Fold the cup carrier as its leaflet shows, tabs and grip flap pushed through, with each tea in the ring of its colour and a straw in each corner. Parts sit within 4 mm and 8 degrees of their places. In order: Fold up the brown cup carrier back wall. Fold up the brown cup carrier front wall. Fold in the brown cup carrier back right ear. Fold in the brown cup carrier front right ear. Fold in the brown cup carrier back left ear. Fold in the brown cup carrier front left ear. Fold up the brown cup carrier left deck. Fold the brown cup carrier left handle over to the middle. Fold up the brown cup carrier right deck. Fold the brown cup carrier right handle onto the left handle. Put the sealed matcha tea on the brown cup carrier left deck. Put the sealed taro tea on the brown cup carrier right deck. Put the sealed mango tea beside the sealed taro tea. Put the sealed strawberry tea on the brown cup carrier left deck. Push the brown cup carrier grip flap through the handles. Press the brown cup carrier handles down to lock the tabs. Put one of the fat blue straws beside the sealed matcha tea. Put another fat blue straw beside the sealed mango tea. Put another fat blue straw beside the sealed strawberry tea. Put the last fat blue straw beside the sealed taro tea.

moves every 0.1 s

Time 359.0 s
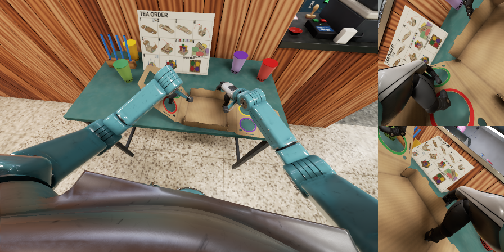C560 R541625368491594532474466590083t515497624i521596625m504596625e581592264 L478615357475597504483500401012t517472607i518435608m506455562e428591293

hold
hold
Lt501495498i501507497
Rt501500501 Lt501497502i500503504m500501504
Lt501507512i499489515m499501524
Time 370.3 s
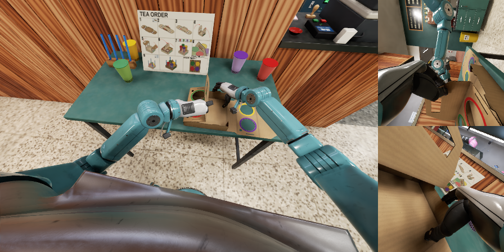C559 R539625367483594529453466582083t516498624i521596625m504596625e587585268 L515599330543563565412543517000t514461624i521452625m504448626e419604268

Rt498498500i500500501 L507502500501500508500
L502501501500500503500
Rt497497500 Lt508464480m501516490
Ri499501500
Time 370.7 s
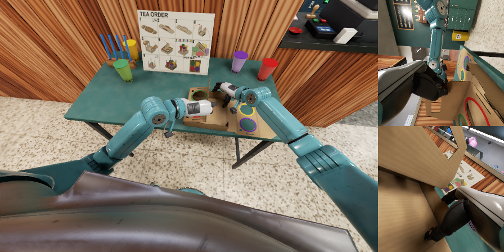C559 R539625367483594529453466582083t515498625i521596626m504596625e587585268 L517599330538565565408536517000t514461624i521452625m504448626e422605270

Rt499503500i500499500m500498500 L501501501
Rt500510501i500495501m500496500
Rt500518501i500489501m500494500
Rt500519501i500489501m500495500
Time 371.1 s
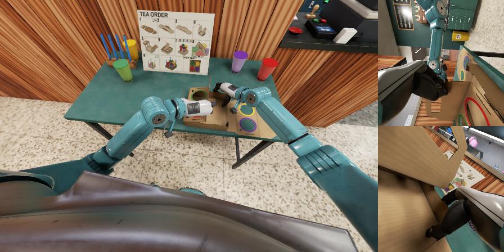C559 R539626367483594529453467582068t515508626i521591627m504591625e587585268 L517599330538565565408536517000t514461624i521452625m504448625e422604270

Rt500513500
Rt500502499i500497500m500498500
Rt500497499i500499499m500498500
R500502500500501500500t500497499i500498499m500496500
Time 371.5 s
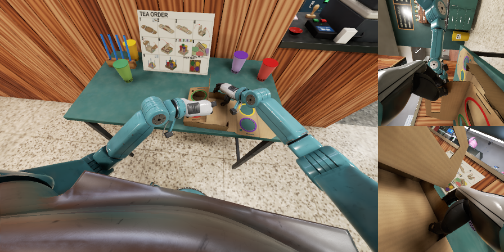C560 R539626367483594530453466581057t515515625i521587626m504588625e587585268 L517599330538565565408536517000t514461624i521452625m504448625e422604269

R501502500500504500500t500498499i500497499m500495500
R502502500500507500500m500495500
Ri500497500m500496500 L501504500
Rt500499500i500497500m500496500 L501507500
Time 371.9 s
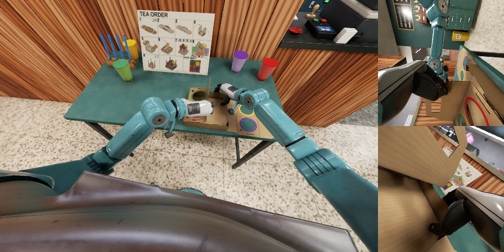C560 R539627367485594531458466584053t515515624i521584626m504583625e586587267 L517600330538565565408536517000t514461624i521452625m504448625e422605269

L502509500t509464480i497526485
R500501500 L501508500
Rm500498500 L501505500
Rm500499500
hold
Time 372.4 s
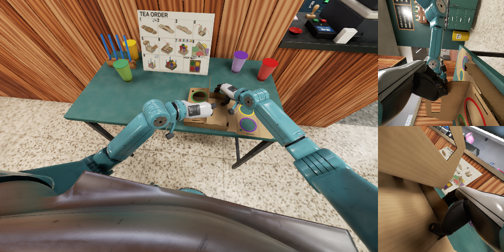C560 R539627367485594531458466584051t515515624i521583626m504580625e586587267 L517601330538565566409536517000t514461624i521452625m504448625e422605268

hold
R502501501500505500500 L500501501
R503501502500509500500 L500498501t510464480m502517489
Rt500483500i500513500m500516500
